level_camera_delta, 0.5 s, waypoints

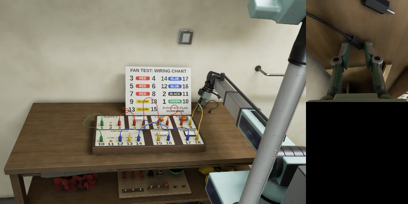R 384 862 1523, -25 97 -1, 6 0 -100, 27. Base. Camera 884, 4 49 87, 100 -9 0

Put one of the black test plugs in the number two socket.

R539460503497499546500
